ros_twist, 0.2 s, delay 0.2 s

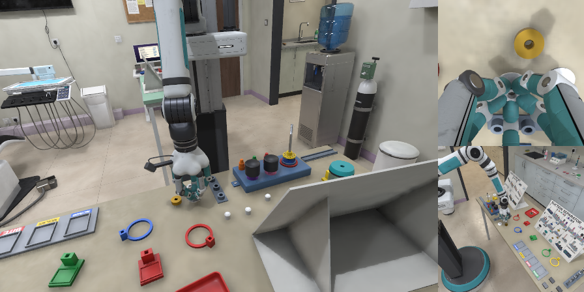R 552 -34 896, 0 1 -100, -76 65 0, 12, tips 0 -14 146, 14 -4 145, 8 12 145, -8 11 145, -12 -4 145. Base. Camera 1064 8 1319, -87 7 -48, 12 99 -7

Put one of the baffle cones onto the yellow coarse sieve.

twist: {linear: {x: -0.061, y: 0.200, z: 0.149}, angular: {x: 0.00, y: -0.01, z: 0.40}}
gripper: {position: 0.000}
thumb: {thumb_x: 0.000, thumb_y: 0.000, thumb_z: 0.000}
index: {index_x: 0.000, index_y: 0.000, index_z: 0.000}
middle: {middle_x: 0.000, middle_y: 0.000, middle_z: 0.000}
ring: {ring_x: 0.000, ring_y: 0.000, ring_z: 0.000}
little: {little_x: 0.000, little_y: 0.000, little_z: 0.000}
cmd_vel: {linear: {x: 0.000, y: 0.000}, angular: {z: 0.00}}
